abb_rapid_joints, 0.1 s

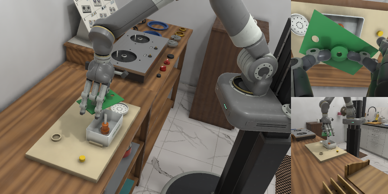R joints -3 36 -5 96 -9 56 -90, 640 -1 190, 1 3 -100, 34 94 3, 34, tips 0 -30 158, 30 94 176, 0 27 160, -30 94 176. Torso joints 821. Camera 588 956 893, -11 -81 -57, -99 5 12
MoveAbsJ [-2.9,35.8,-4.9,95.9,-9.0,56.4,-90.4], vmax, fine, tool0;
g_MoveTo 33.8;
Set_thumb [0.0,-30.3,157.8];
Set_index [30.3,93.9,176.3];
Set_middle [0.0,26.8,160.0];
Set_ring [-30.3,94.1,176.5];
Set_torso [820.9];

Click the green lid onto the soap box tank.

MoveAbsJ [-1.0,35.5,-2.2,97.7,-9.8,54.5,-97.7], vmax, fine, tool0;
g_MoveTo 19.4;
Set_thumb [0.0,-22.2,154.7];
Set_index [30.3,94.6,176.3];
Set_middle [0.0,12.9,154.7];
Set_ring [-30.3,94.8,176.4];
